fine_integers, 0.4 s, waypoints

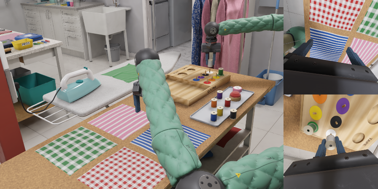R 796 -385 105, 0 0 -100, 87 50 0, 29. L 639 451 182, 0 -1 -100, 100 -5 0, 110. Base. Camera 52 1203 706, 58 -70 -42, -79 -62 -5
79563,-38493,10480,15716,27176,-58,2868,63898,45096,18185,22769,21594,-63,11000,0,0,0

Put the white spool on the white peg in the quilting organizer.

79605,-38461,9488,15722,27177,-52,2284,63922,45072,18175,22769,21592,-68,11000,0,1,1
